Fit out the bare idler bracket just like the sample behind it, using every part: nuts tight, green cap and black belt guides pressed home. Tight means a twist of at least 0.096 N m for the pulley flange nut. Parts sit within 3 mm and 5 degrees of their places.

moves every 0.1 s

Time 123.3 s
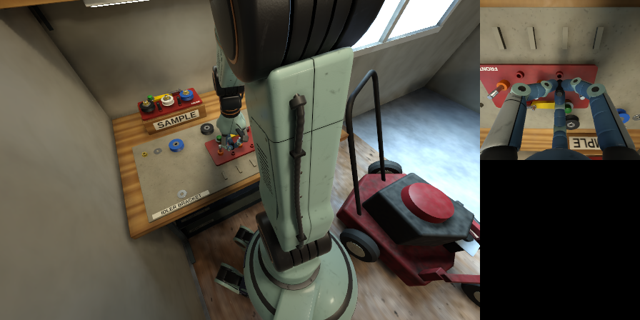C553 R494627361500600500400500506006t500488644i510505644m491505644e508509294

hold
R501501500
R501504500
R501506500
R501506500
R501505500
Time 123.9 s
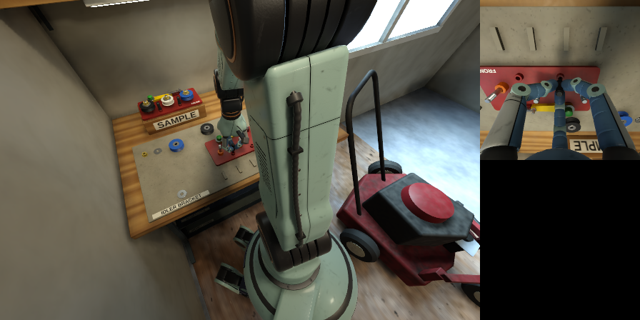C553 R495629361500600500400500506006t500488644i510505644m491505644e508510296

R500504500
R500504500
R500504499
R500504499
R500504500
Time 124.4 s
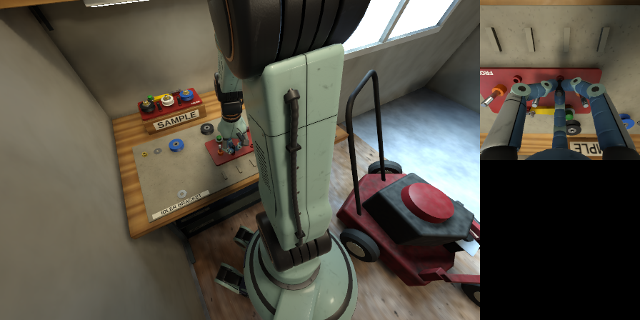C553 R495631361500600500400500506006t500488644i510505644m491505644e507510297

R500506500m514494492
R500507500
R500508500
R500500500
hold
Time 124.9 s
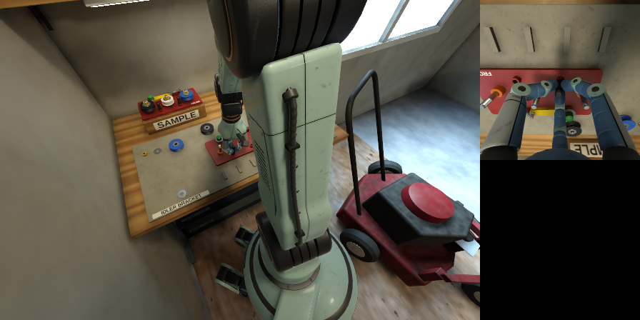C553 R495631361500600500400500506006t500488645i510505644m491505644e507510297

hold
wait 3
R499502501t500515492i482489487m517491488
R498504501t500522486i474484478m526486479
R498506501t500523485i473484477m527485478
R499507501t500524485i473484477
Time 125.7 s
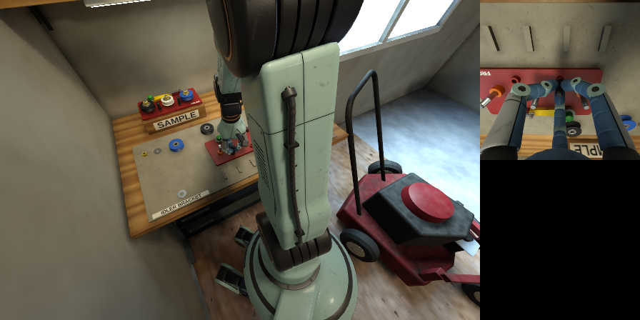C553 R494632361500600500400500506005t500488644i509505643m492504643e507511298

R499508501t500523485
R499509500
hold
R500506501
hold
Ri472485477m527485477
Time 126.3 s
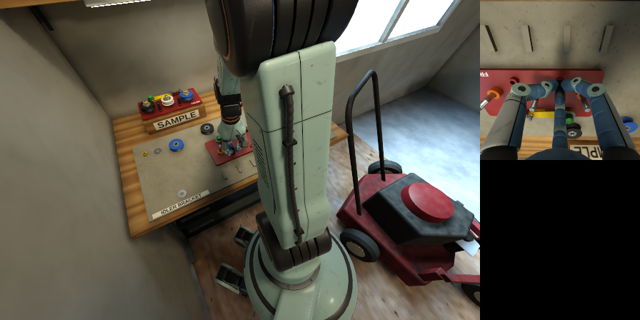C553 R494633361500600500400500506005t500489644i510505643m492505643e506511299

hold
R500504499
R500502498
R500500499
R500499499
R500499499
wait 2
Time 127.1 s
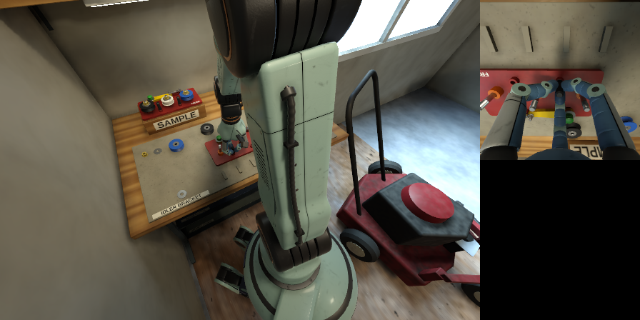C553 R494633361500600500400500506005t500489644i509505643m492505643e507511298

R500498499
hold
R500498499
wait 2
R500497499t500512494i485491491m515491490
Rt500499500i499500500m501500500
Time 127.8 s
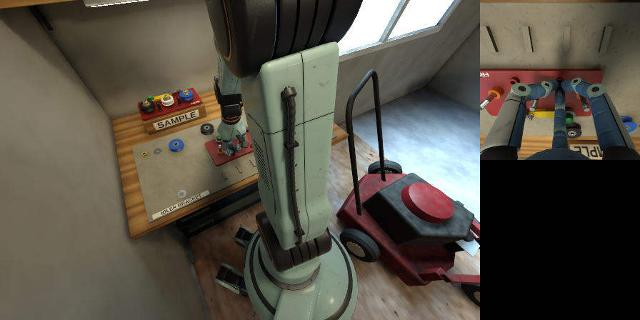C553 R494633360500600500400500506005t500488644i509505643m492505644e507511298

R500497499t500498500i502501500m498501500
R500497499
R500494500
R500490501
R503482502
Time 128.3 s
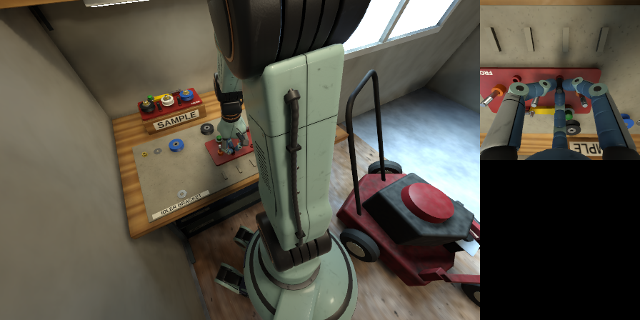C553 R494630361500600500400500506011t500486644i511507644m489506644e507510296

R509474505t500499500i501501500m500501500
R522474513t500499500m498501500
R535481521499500500500t500496501i504502501m495503501
R544490527t500496502i505502502m494503502
R547497528t500495502i505502502m495503502
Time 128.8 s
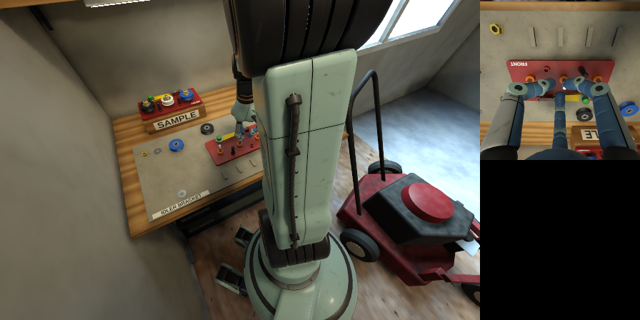C553 R506619367499600500400499506016t500484645i513508644m486508644e510509296

R548500528i503502502
R548500528m498501501
R548500528i501501501
R548501528
R549503529
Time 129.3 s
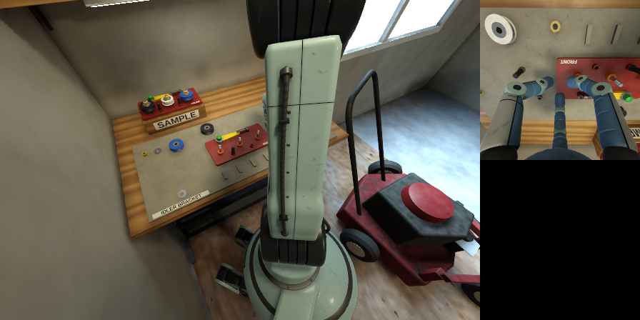C553 R534619383499600499400499506025t500480646i518510647m482510646e516513311

R547505529
R538512523
R530518518
R516515510
R505509503
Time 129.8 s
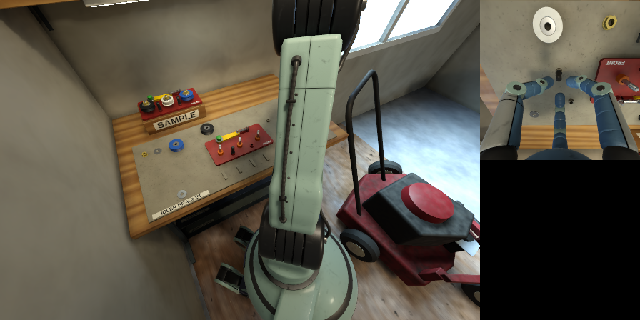C553 R553625394499600499400499506025t500480646i518510647m482510646e525519324

R500504499
hold
hold
hold
hold
R500505500
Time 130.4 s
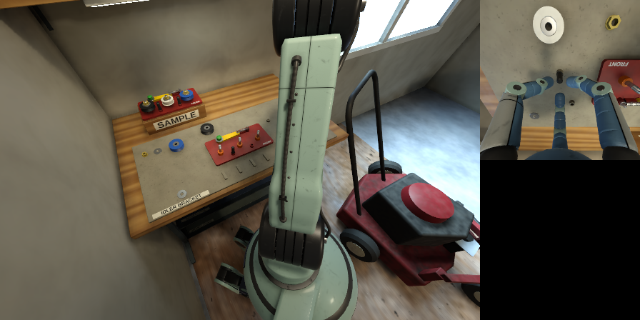C553 R553626394500600500400500506025t500480646i518510647m482510646e525519325

R500511500
R500514501
R500515501
R500515500
R501512500t500503500i497498500m503498500
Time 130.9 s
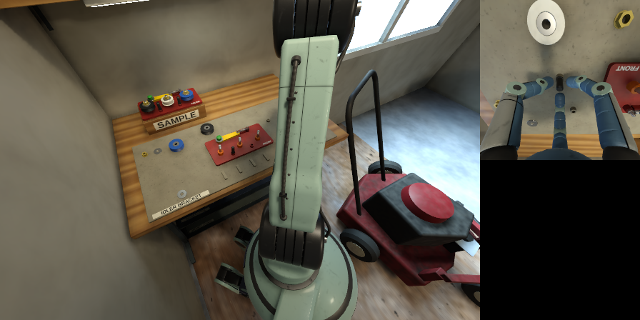C553 R553633394500600500400500506025t500480646i518510647m482510646e526521328

R500508499t500504499i495497498m505497498
R500504499t500503500i497499500m503499500
R500502500t500505498i493496497m506497497
Rt500499501i501501501m499501501
Rt500503499i495497498m504497498
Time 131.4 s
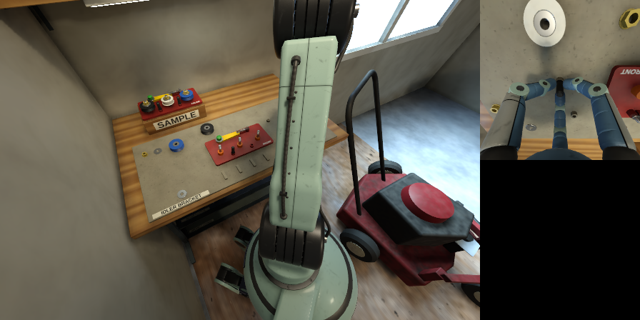C553 R553636394500600500400500506013t500485645i512507645m488507645e526522329

Rt500502501i499499501m501499502
hold
Rt500503501i499499502m501499502
Rt500504501i497498501m504498501
Rt500499500i496498500m505497500
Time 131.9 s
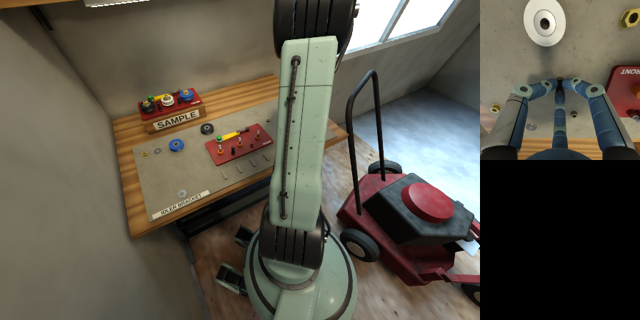C553 R553635394500600500400500506010t500487647i511506647m489507647e526522329

Rt500504498i495497497m505497497
Rt500510494i488493492m512493491
Rt500516491i482490487m519490486
Rt500516491i481489487m520489486
Rm519489487
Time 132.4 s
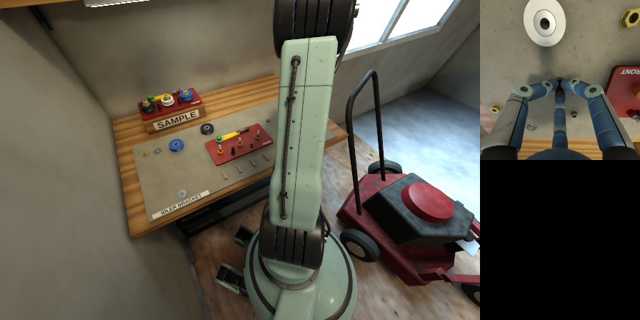C553 R553635394500600500400500506006t500488646i509505646m490506646e526522329

hold
hold
R500495500
R500490500
R498482499
R494475496
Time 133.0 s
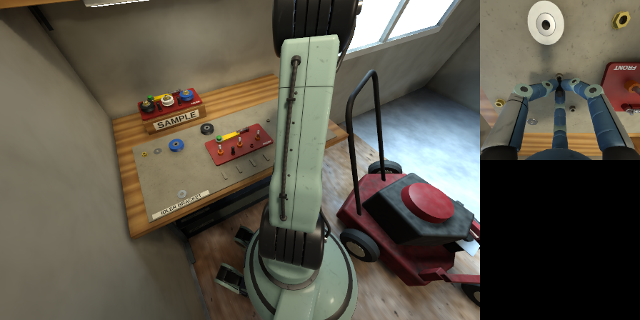C553 R552630394500600500400500506006t500488646i509505646m490506646e525521327

R483472489
R471475482
R462482477
R457487474
R455490472
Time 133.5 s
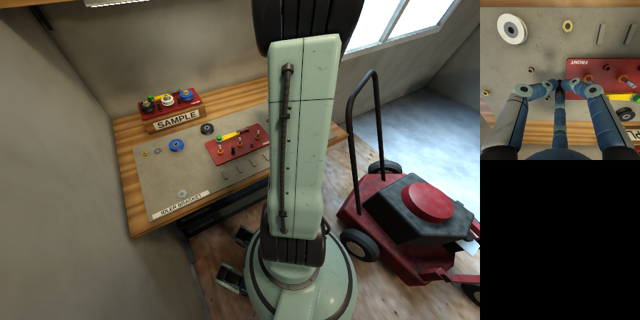C553 R534619383500600500400500506006t500488646i509505646m490506646e517513312

R455493472
R456499473
R458506475m518488487
R470516483
R483523490
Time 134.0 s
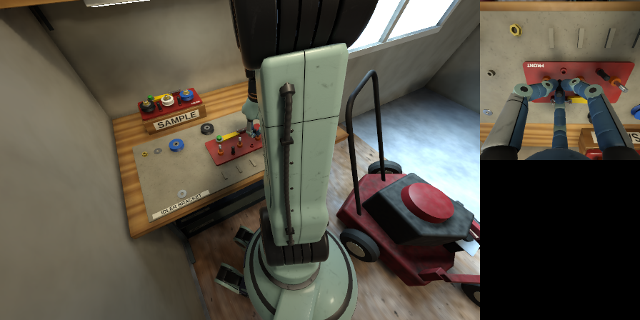C553 R514623371501600500400501506006t500488646i509505646m490505646e511510300

R493519496
R498510499
R500504500
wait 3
R500500500
hold
hold
R500501500
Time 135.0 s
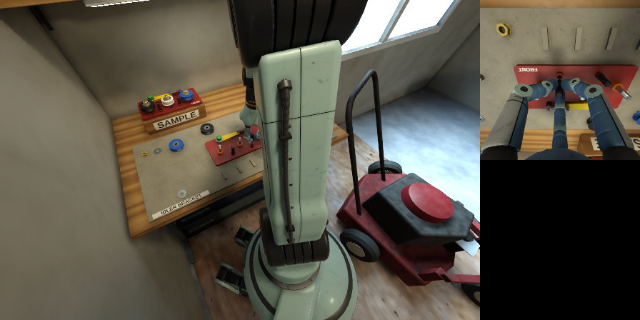C553 R513627370500600500400500506006t500488646i509505646m490505646e510511302

R500503500
R500505499
R500506499
R500506500
R500505500
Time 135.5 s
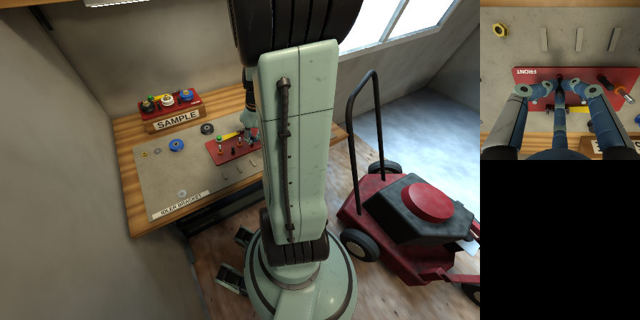C553 R513629370500600500400500506006t500488646i509505646m490505646e510511303

R500504500
R500504500
R500504500
R500505500
R500506500
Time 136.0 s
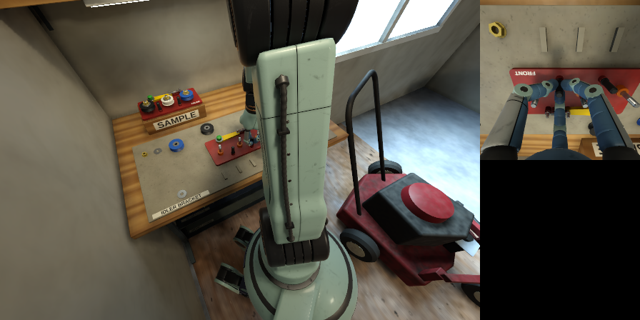C553 R513631370500600500400500506006t500488646i509505646m490505646e510512305

R500507500
R500508500
R500499500
hold
hold
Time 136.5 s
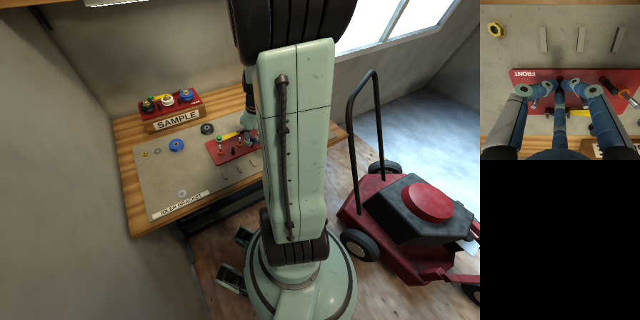C553 R513631370500600500400500506006t500488646i509505646m490505646e510512305

hold
Ri483489488m517487488
hold
R500501500t500522486i474484479m526483479
R500503501t500526482i470482472m531481472
R500505501t500527482i469482472m531480472
R499506501
R499508500
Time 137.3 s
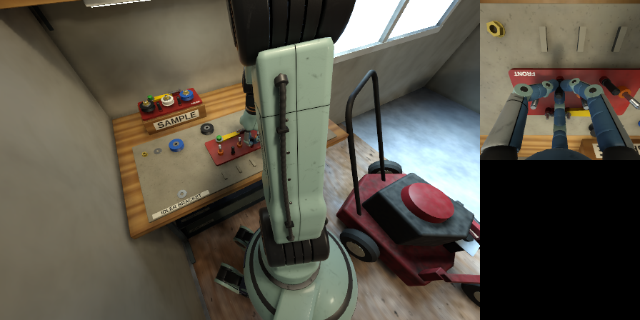C553 R513632371500600500400500506005t500489645i508505645m490505646e510512306

R500509500
R500509500500500500500m533482472
hold
hold
R500504500
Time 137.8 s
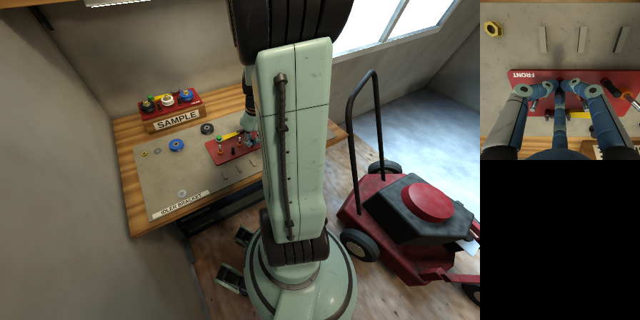C553 R513633371500600500400500506005t500489645i508505645m490505646e510512306

R500502500
R500500500
R500498500
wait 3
R500498500t500514492i483490488m518489487
Rt500501500i499500500m501500500
Rt500498500i502501500m498501500
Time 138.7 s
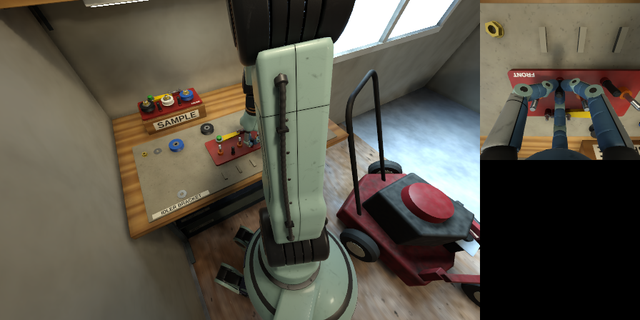C553 R513633370500600500400500506006t500488646i509505645m490506646e510512305

R500497500t500496500i503502500m497502500
R500496500i503501499m497501499
R500493500
R499486500t500499500i503501500m498501500
R496479502500499500500t500494501i507504501m494504501
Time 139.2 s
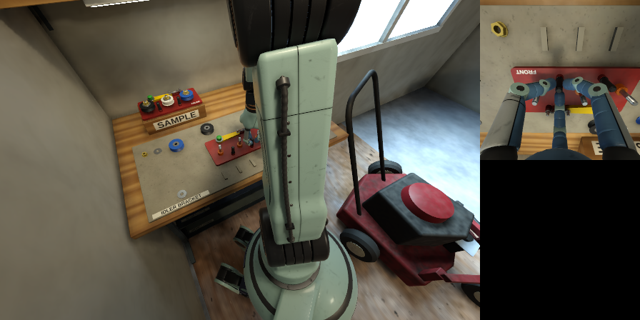C553 R513629370500600500400500506015t500484646i512507645m486507646e510511303

R485478507500496500500t500481501i517510502m484510501
R473481514500491500500t500474500i523513501m478513500
R464490520500483500500t500479500m482511500
R459499522500476500500
R456503523500470500500i505503500
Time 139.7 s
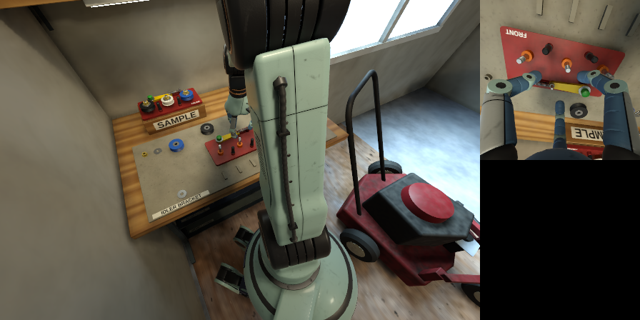C553 R498621379500600500402500481066t500458646i535520647m465521647e507513305

R457505523500468500500
R457506523500467501500
R457506523500467501500
R457509523500469501500
R459512522500473500500
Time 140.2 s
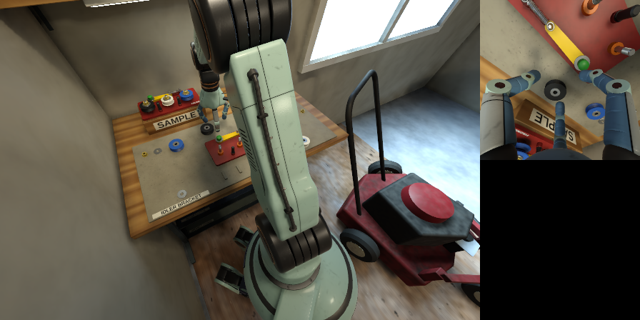C553 R475625391501600500430500429069t500457647i537521647m463521647e499521319

R470517517500482500500
R480519511501489501500
R491514505501495501500
R498507501
R500503500500500501500
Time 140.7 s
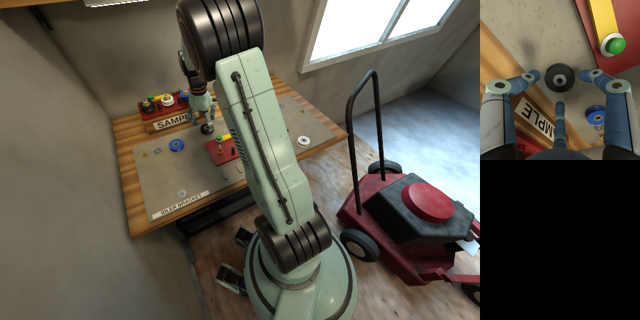C553 R465632397501600500445500416069t500457647i537521647m463521647e493527326

hold
hold
hold
hold
R500504500
R500508500
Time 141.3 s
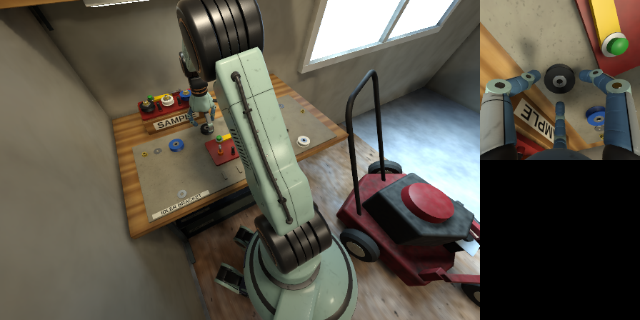C553 R465633397500600500445500416069t500457647i537521647m463521647e493527327

R500511500
R500512500
R500511500
R500509500t500504500i497498500m503498500
R500506500t500506499i493496499m507496499
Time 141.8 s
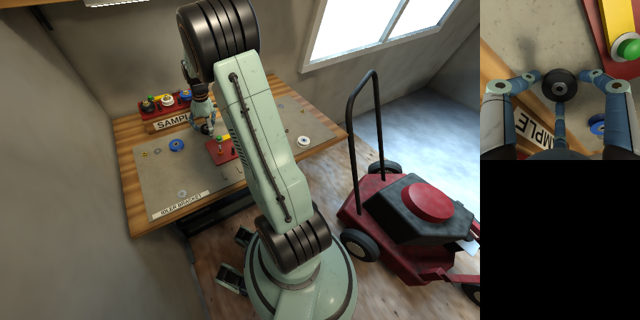C553 R465639397500600500445500416067t500459647i536520647m464521647e492529329

R500503500t500503500i497499500m503498500
Rt500508499i490495498m510494498
Rt500504500i496498500m504498500
Rt500504500
Rt500503499i496497499m504498499
Rt500512497i485491495m515491495
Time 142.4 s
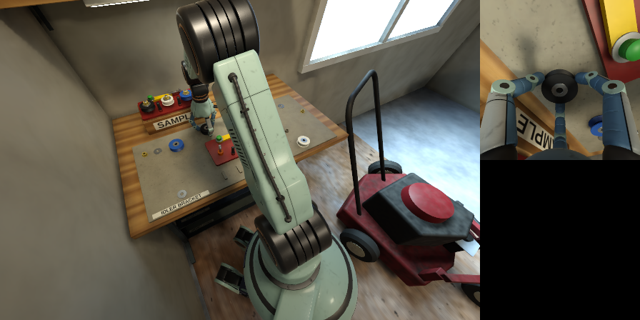C553 R465639397500600500445500416054t500464646i530518646m470518646e492530329

Rt500520493i475485489m525485489
Rt500522492i474484488m526485488
hold
hold
R500496500
R500490500
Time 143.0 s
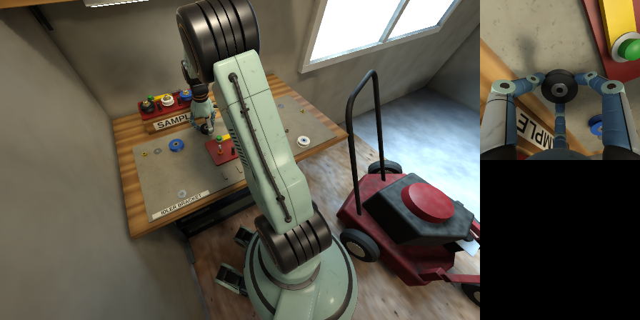C553 R465638397500600500445500416051t500465646i529517646m472517646e492529329

R501481498
R503474494
R508472483
R514472470
R519478461
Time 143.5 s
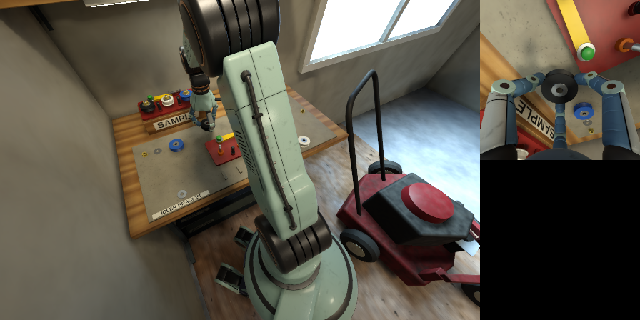C553 R470625387500600500445500416051t500465646i529517646m472517646e497521319

R522483456
R523487454
R522490455
R519495460
R515500468
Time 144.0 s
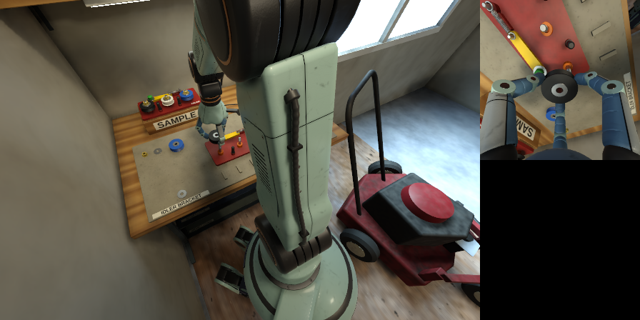C553 R480620364500600501445500416051t500465646i529517646m472517646e506510297

R509503482
R503504494
R500504500i475483488
hold
hold
hold
